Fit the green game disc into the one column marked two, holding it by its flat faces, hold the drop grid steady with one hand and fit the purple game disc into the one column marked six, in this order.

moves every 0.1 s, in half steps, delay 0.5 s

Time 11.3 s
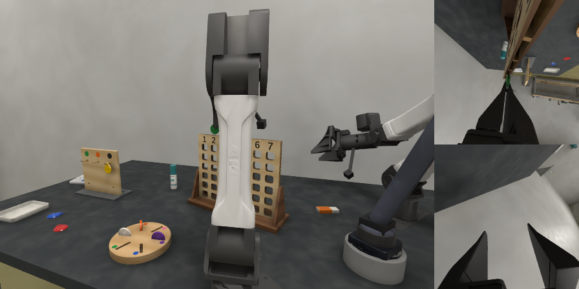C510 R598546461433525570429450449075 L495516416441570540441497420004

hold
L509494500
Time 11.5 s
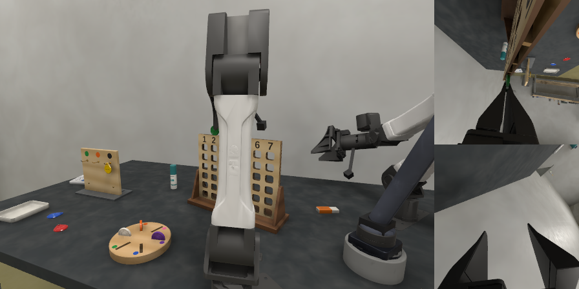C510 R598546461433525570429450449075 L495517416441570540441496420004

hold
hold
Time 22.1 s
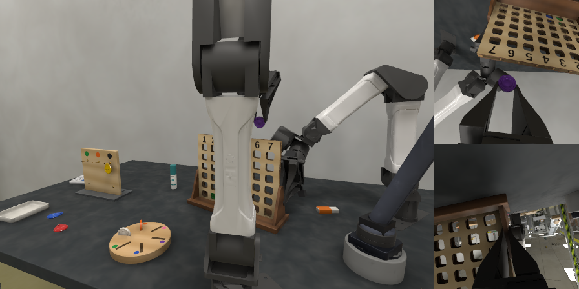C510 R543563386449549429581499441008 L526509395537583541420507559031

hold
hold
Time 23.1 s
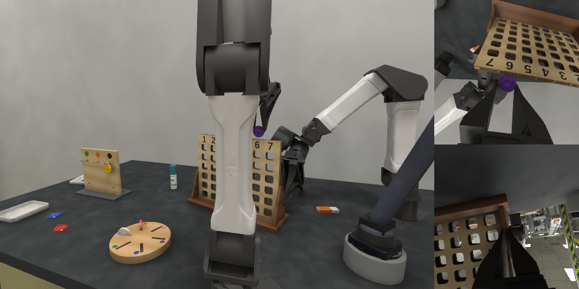C510 R543563386449549429581499441008 L526515394532589532419508559031

L498506503
L499510502506502497500
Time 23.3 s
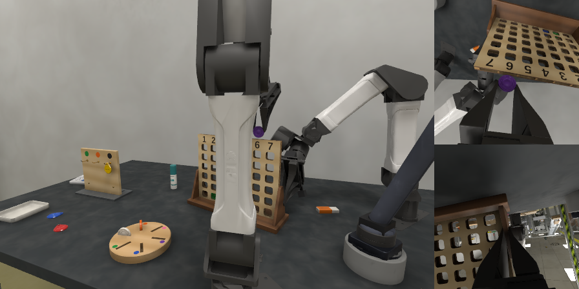C510 R543563386449549429581499441008 L526515394532589532419508559031

L500510500
hold
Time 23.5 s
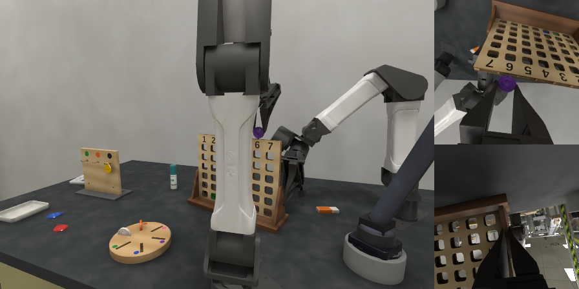C510 R543563386449549429581499441008 L526516394532589531419509558031

L498502499
hold
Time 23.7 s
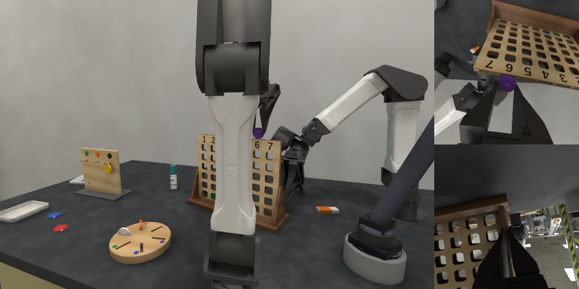C510 R543563386449549429581499441008 L525516394533589532419509558031

hold
L498496499503502499517
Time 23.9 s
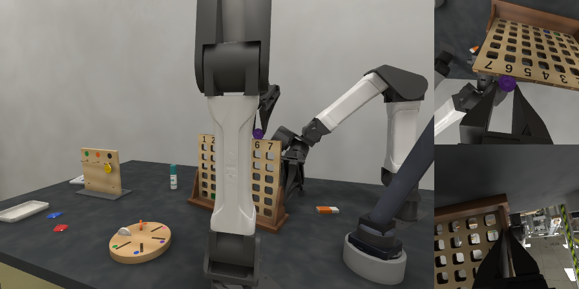C510 R543563386449549429581499441008 L525517394533588533419509558031

hold
hold
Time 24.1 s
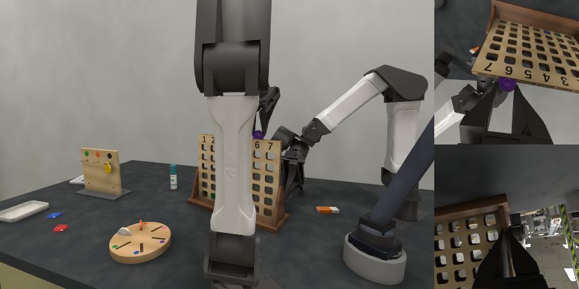C510 R543563386449549429581499441008 L525518394533589532419509558031

hold
hold
hold
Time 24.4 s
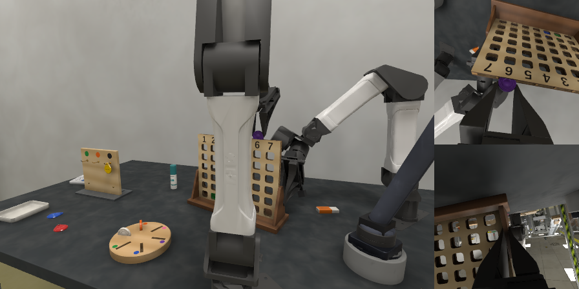C510 R543563386449549429581499441008 L525518394533588533419509558031

L508482490499500497500
L516466479496498495500
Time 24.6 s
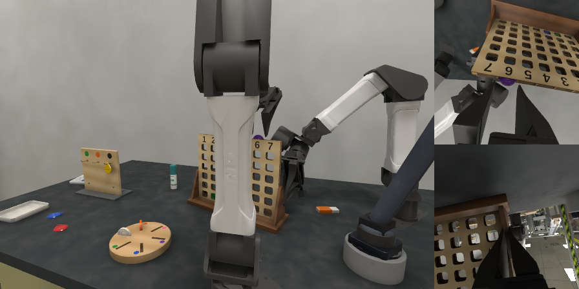C510 R543563386449549429581499441008 L525518394533588533419509558048

L522452457499496497500
R507516495499500493528 L526440437506492497500
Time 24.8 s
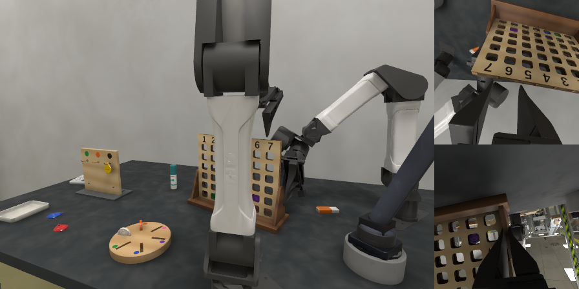C510 R543563386449549429581499441008 L525518394533588533419509558048

L534438427515492494500
L533438424520492493500
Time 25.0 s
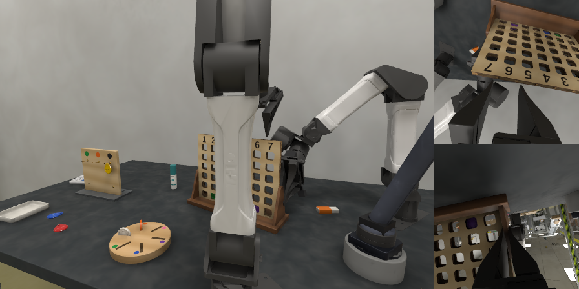C510 R543563386449549429581499441008 L525518394533588533419509558048

R512518495 L523440433523492492500
R516514495499498493500 L517458445519494495500
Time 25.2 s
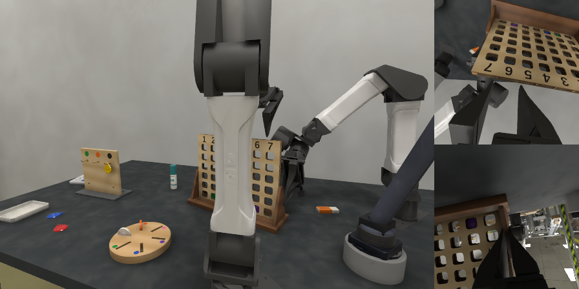C510 R543563386449549429581499441008 L525518393533589532419509558048

R521492507499496497500 L510482466
R527468522499494502500
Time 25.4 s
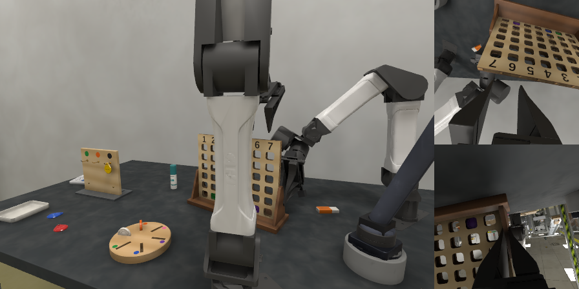C510 R543563386449549429581499441010 L527515392535588533419510559048

R538454539500494504500
R544438552
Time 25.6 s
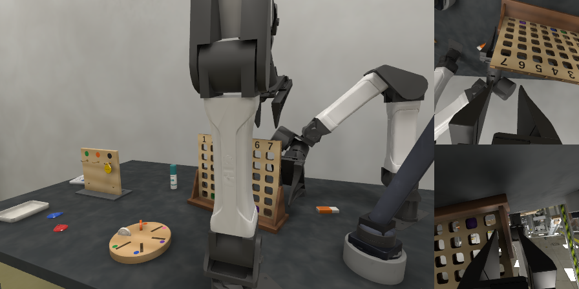C510 R543563386449549429581499441036 L530511387536586536420509559048

R538428560
R533432555500496512500 L502502501
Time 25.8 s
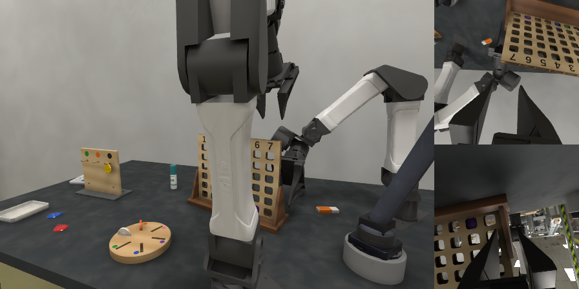C510 R543563386449549429581499441036 L531506382538582542420507559048

R528446545500496509500
R521458532499498506500
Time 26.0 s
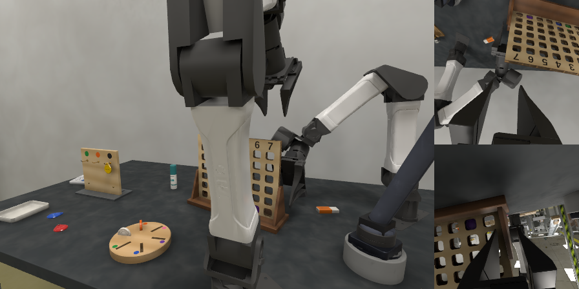C510 R544564387450550429581498442036 L532505380538582543420506559048

R513468521
hold
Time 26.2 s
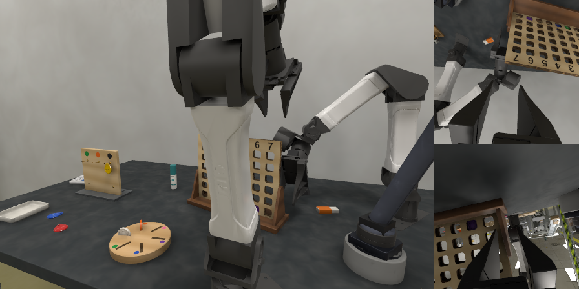C510 R547563390451551429581497441036 L532505380537582543419506558048

R500474504
hold
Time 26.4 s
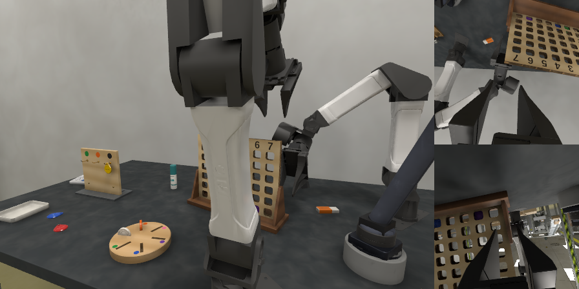C510 R548558395449550430581500441036 L532505380537582543419506558048

hold
hold
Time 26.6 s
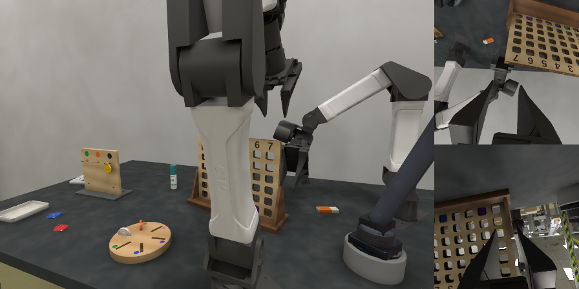C510 R550556398448550430581501441036 L532505380537582543419506558048

hold
hold
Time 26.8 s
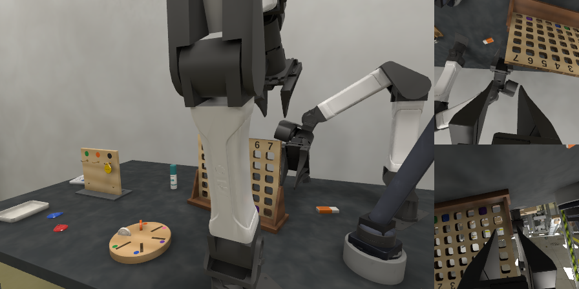C510 R551556399449550430581500441036 L532505380537582543419506558048

hold
hold
